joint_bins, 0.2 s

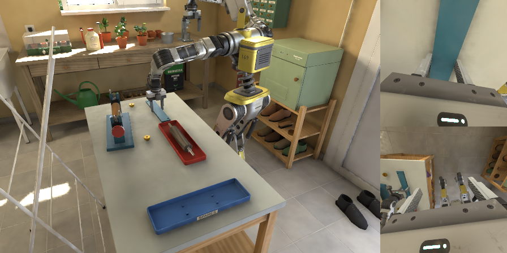R joints 126 3 -100 67 -54 97 -117, 436 31 412, 0 0 -100, 0 -100 0, 110. L joints 42 89 -78 110 75 -56 11, 293 435 14, 0 0 -100, -25 -97 0, 53. Torso joints 429. Base. Camera -908 1183 720, 66 -56 -51, -65 -76 0

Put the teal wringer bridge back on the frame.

128 128 128 128 128 128 128 255 129 129 129 129 129 127 128 101 128 128 128 128
